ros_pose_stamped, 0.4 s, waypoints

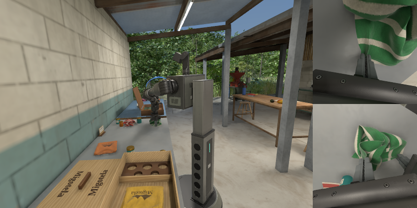R 630 -154 118, 2 10 -99, -98 19 0, 2. L 511 -47 14, 0 0 -100, -46 -89 0, 2. Base. Camera -690 1132 602, 69 -70 -19, -71 -70 -5
right_pose: {position: {x: 0.6299, y: -0.1540, z: 0.1177}, orientation: {x: -0.634, y: 0.772, z: 0.033, w: 0.038}}
right_gripper: {position: 0.0016}
left_pose: {position: {x: 0.5111, y: -0.0473, z: 0.0135}, orientation: {x: 0.972, y: -0.235, z: 0.001, w: 0.001}}
left_gripper: {position: 0.0024}
base: {forward: 0.0000, left: 0.0000, turn_left: 0.000}

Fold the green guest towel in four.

right_pose: {position: {x: 0.6342, y: -0.1538, z: 0.1268}, orientation: {x: -0.703, y: 0.709, z: 0.037, w: 0.035}}
right_gripper: {position: 0.0000}
left_pose: {position: {x: 0.5070, y: -0.0431, z: 0.0275}, orientation: {x: 0.968, y: -0.252, z: 0.011, w: 0.000}}
left_gripper: {position: 0.0010}
base: {forward: 0.0001, left: 0.0000, turn_left: 0.000}
